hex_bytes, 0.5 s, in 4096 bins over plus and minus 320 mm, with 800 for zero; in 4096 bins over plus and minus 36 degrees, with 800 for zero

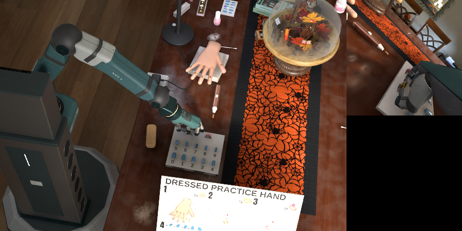R 96 1590 1053, 0 100 -1, 98 0 -20, 9, tips 18 29 106, 18 63 107, 6 43 69. Base. Camera 1615, 2 81 58, 100 -2 0

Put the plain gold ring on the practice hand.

804801704800800800EC4800800800800800800800800800800800800
